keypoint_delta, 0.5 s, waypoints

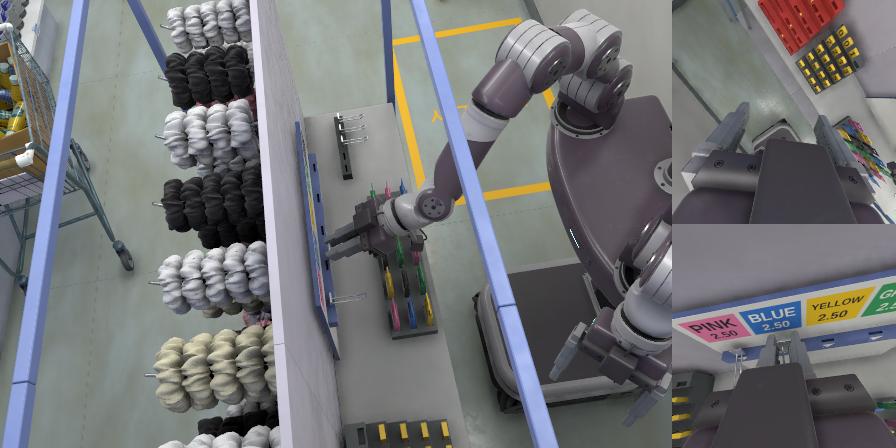R -120 995 537, -86 51 -11, -12 0 99, 20. L 255 855 218, -24 92 -30, -79 0 62, 94. Base. Camera 1246, -10 86 51, 99 12 0

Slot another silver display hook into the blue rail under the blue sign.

R493502491498499507500499491 L500500500 B500500500
